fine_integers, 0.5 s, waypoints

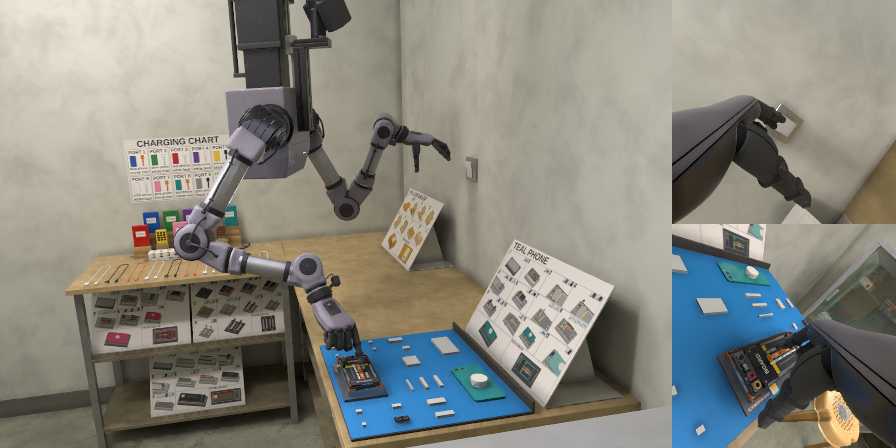R 258 -395 69, 0 0 -100, 76 -64 0, 67, tips 15 -9 124, 26 102 126, 5 44 74, -11 40 66, -27 37 59. L 480 345 444, 35 24 -91, -94 1 -35, 96, tips 15 12 123, 26 -105 124, 5 -106 125, -16 -106 122, -40 -102 103. Base. Camera 474 -1578 665, -18 96 -22, 98 17 -5
25774,-39455,6876,28489,13238,-6,6656,1518,-889,12407,2554,10176,12563,500,4359,7388,-1134,4036,6564,-2699,3734,5911,48010,34490,44424,-19485,18877,-1177,9600,1501,1200,12308,2592,-10545,12443,500,-10622,12529,-1612,-10634,12168,-3973,-10203,10318,0,0,0

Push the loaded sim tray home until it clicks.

26563,-39319,7076,25701,18160,-29,7159,1565,-1161,12322,2609,10461,12472,500,4361,7399,-1152,4027,6453,-2725,3728,5921,48023,34528,44422,-19489,18821,-1239,9600,1500,1194,12310,2592,-10540,12445,500,-10616,12531,-1612,-10633,12168,-3972,-10201,10319,12,-20,10
